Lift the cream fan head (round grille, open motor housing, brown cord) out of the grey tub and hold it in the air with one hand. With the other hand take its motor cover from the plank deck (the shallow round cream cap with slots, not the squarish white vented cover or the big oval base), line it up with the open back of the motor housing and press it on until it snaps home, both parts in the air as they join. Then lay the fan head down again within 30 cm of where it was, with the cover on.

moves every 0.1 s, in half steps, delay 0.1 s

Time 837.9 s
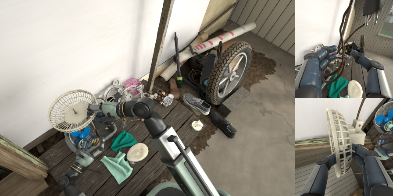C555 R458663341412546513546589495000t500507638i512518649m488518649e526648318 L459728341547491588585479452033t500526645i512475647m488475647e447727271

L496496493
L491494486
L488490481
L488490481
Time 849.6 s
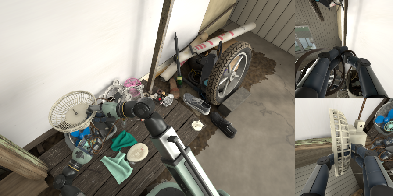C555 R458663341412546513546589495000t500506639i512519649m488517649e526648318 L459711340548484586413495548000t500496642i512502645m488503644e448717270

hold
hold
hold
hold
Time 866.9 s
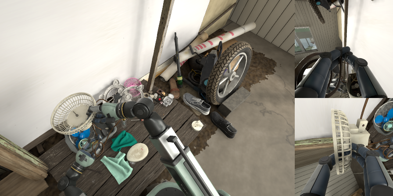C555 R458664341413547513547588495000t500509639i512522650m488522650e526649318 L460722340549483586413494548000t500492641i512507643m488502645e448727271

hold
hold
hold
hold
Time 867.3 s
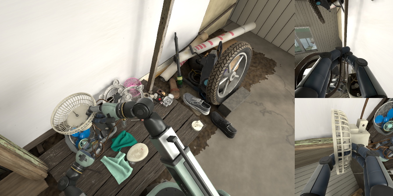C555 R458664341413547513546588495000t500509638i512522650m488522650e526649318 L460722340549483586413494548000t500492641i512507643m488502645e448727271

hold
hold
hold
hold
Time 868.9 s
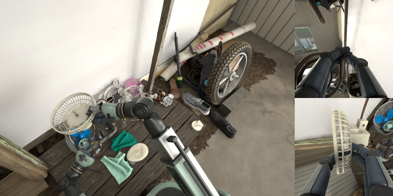C555 R458664341413547513546588495000t500509638i512523650m488522650e526649318 L460722340549483586413494548000t500492641i512507643m488502645e448727271

L500498500
L500486500
L499476498501500496500
L497478497509498490500
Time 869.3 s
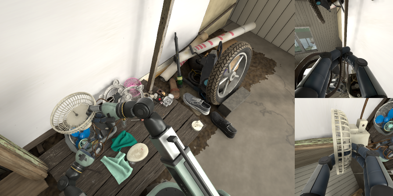C555 R458663341412546513546589495000t500508638i512521650m488520650e526648318 L460720340549483586413494548000t500492641i512507643m488501645e448724270

Rt500517487m500462481 L497482497517498481500
Rt500519486i500464482m500465482 L498490500524496475500
L500492500527496471500
L500496500530496470500
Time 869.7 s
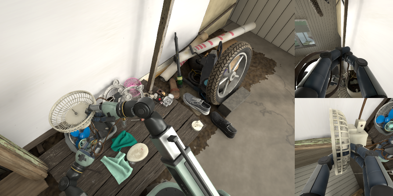C555 R458662341412546513546589495000t500506639i512519649m488518649e526648318 L460717340545469584412500547000t500492641i512507643m488502645e450731272

L500496500530496470500
L500498500526496475500
Ri500463480m500464481 L500498500519496480500
L500498498511498488500
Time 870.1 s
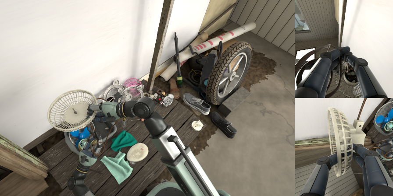C555 R458663341412546513546589495000t500507638i512519650m488518649e526648318 L460717340535448578411507545000t500492641i512507643m488502644e454740275

Rt500520485i500464481m500466482
hold
Lt500478482
hold
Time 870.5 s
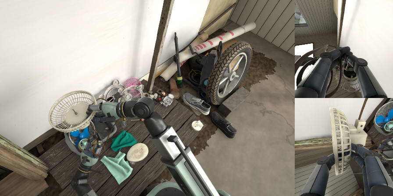C555 R458663341412546513546589495000t500507638i512519649m488518649e526648318 L460716339533444576411509545000t500492641i512507643m488502644e455741275

hold
hold
hold
Lt500478481
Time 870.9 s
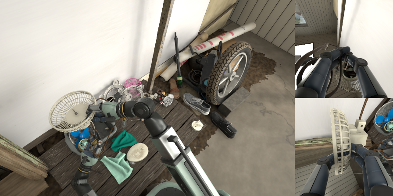C555 R458663341412546513546589495000t500506639i512519649m488517649e526648318 L460716339533445576411509545000t500492641i512507643m488502644e455741275

hold
L500498500
Li500519487
hold
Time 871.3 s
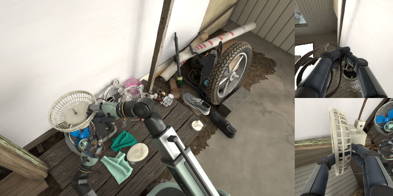C555 R458663341412546513546589495000t500507638i512519649m488518649e526648318 L460716339533445576411509545000t500492641i512507643m488502644e455741275

hold
Lt500478482
hold
hold
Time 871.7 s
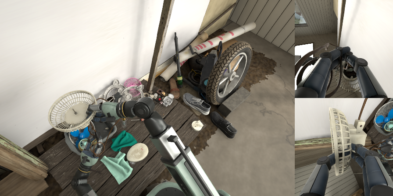C555 R458663341412546513546589495000t500505639i512519649m488517649e526648318 L460716339533445576411509545000t500492640i512507643m488502644e455741275

hold
hold
hold
hold
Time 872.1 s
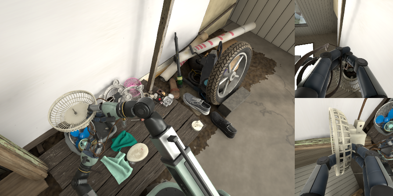C555 R458663341412546513546589495000t500507638i512519649m488518649e526648318 L460716339533445576411509545000t500492641i512507643m488502644e455741275

hold
hold
Rt500521483i500465482
hold
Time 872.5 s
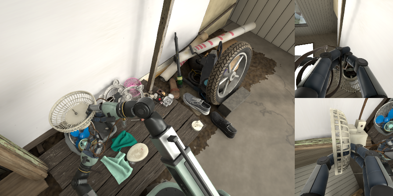C555 R458663341412546513546589495000t500505639i512519649m488517649e526648318 L460716339533445576411509545000t500492641i512507643m488502644e455741275

hold
hold
hold
hold
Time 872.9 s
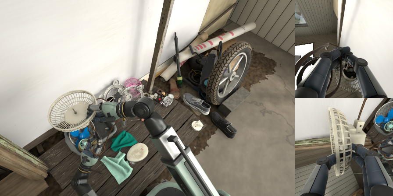C555 R458663341412546513546589495000t500507638i512519649m488518649e526648318 L460716339533445576411509545000t500492641i512507643m488502644e455741275

hold
hold
hold
hold
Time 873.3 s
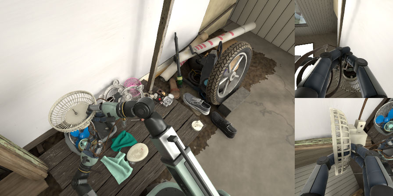C555 R458663341412546513546589495000t500506639i512519649m488517649e526648318 L460716339533445576411509545000t500492641i512507643m488502644e455741275

hold
hold
hold
hold
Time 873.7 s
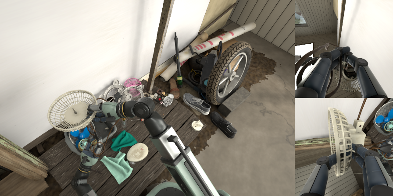C555 R458663341412546513546589495000t500507638i512519649m488517649e526648318 L460716339533445576411509545000t500492641i512507643m488502644e455741275

hold
hold
L500506500
Rm500467484 L502516500
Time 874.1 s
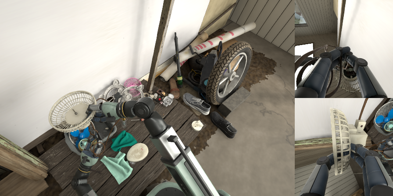C555 R458663341412546513546589495000t500505639i512519649m488517649e526648318 L460716339533445576411509545000t500492641i512507643m488502644e455741275

L502524500
L502528499
Ri500464482m500465482 L502528499
L502528499
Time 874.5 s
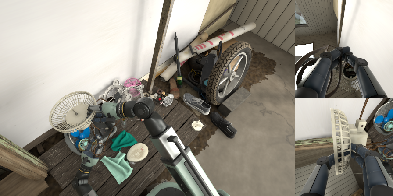C555 R458664341412547513546588495000t500507638i512520649m488519650e526649318 L460720339533444576411509545000t500492641i512507643m488501645e455744276

Rt500518486i500461480m500462479 L502524499
Lt500478481m500524484
hold
hold
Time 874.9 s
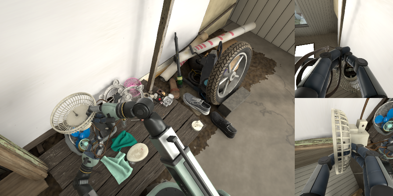C555 R458665341413547513547588495000t500507639i512521650m488520650e526649318 L460721339533444576411508545000t500492641i512507643m488501646e455745276

hold
Lm500524483
hold
hold
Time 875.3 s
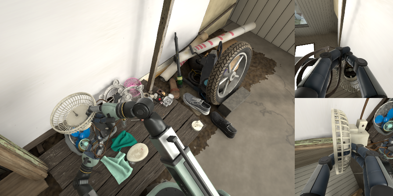C555 R458664341413547513547588495000t500507639i512521650m488520650e526649318 L460721339534444576411508545000t500492641i512507643m488500646e455745276

hold
hold
hold
hold
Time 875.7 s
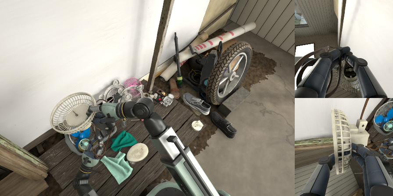C555 R458664341413547513546588495000t500508639i512522650m488521650e526649318 L460721339534444576411508545000t500492641i512507643m488500646e455745276

hold
hold
hold
hold
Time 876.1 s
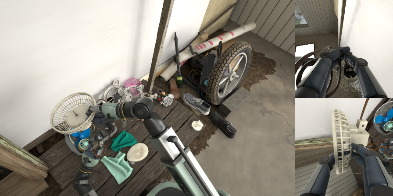C555 R458664341413547513546588495000t500508639i512522650m488520650e526649318 L460721339534444576411508545000t500492641i512507643m488500646e455745276

hold
hold
hold
hold
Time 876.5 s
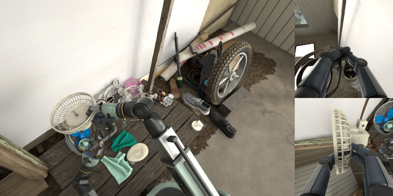C555 R458664341412547513546588495000t500508639i512522650m488520650e526649318 L460721339534444576411508545000t500492641i512507643m488500646e455745276

hold
hold
hold
hold
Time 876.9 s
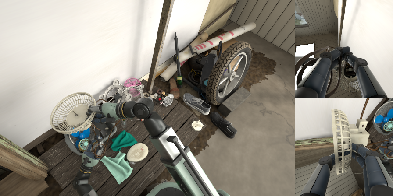C555 R458664341413547513546588495000t500508639i512522650m488521650e526649318 L460721339534444576411508545000t500492641i512507643m488500646e455745276

hold
hold
hold
hold
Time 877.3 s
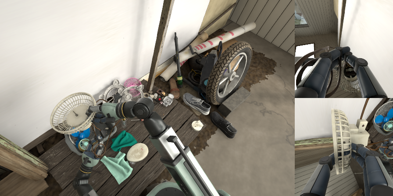C555 R458664341412547513546588495000t500508639i512522650m488520650e526649318 L460721339534444576411508545000t500492641i512507643m488500646e455745276

hold
hold
R504478501 L498508500493500504500
R504470501 L498500500488502509500
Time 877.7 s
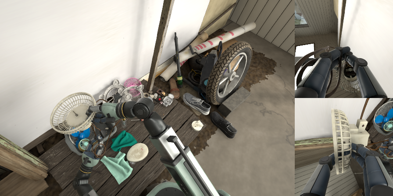C555 R458664341412547513546588495000t500508639i512522650m488521650e526649318 L460721339534444576411508545000t500492641i512507643m488500646e455745276

R502462500 L499494498482502514500
R502462499 L500492498480502516500
R502460499 L500492498480502516500
R504460499 L500490498480502516500
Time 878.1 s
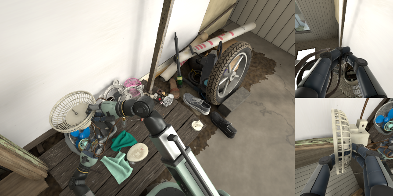C555 R458661341413547513547588495000t500508639i512522650m488521650e525645318 L460718340539455580411503546000t500492641i512507643m488500646e452736273

R502460500 L500492498482502516500
R502460500 L500492498482502516500
R502460500 L500492500480502516500
R504460499 L500492500480502516500
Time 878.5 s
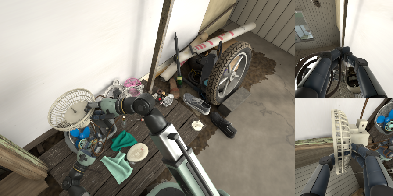C555 R458657341413547513547588495000t500508639i512522650m488521650e525642318 L461714340544467583412499547000t500492641i512507643m488501645e450726271

R504460499 L500492500480502516500
R504462499 L500494498482502516500
R502468500 L500506498485502511500t500478482
L502520499
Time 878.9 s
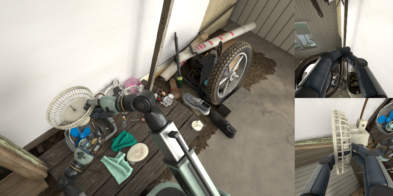C555 R458653341413547513547588495000t500508639i512522650m488521650e525638319 L460710340548481586412494548000t500492641i512508642m488501645e449717270

L502532500
L504538501
L504540501
Rt500514488m500458479 L504540499
